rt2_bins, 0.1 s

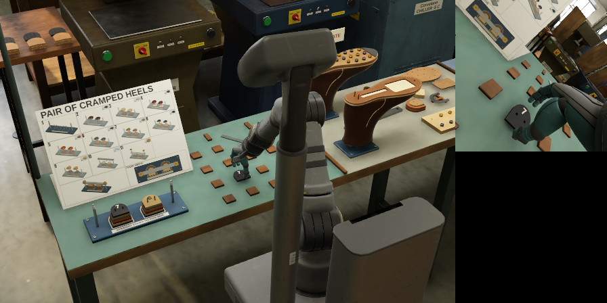R 547 -47 36, 0 0 -100, 100 1 0, 54, tips 13 6 105, 18 73 105, 4 74 105. Base. Camera -726 586 1133, 74 -34 -59, -43 -90 -2

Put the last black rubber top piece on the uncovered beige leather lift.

0 128 127 124 128 128 128 120 128 137 127 128 122 128 128 124 128 128 128 128
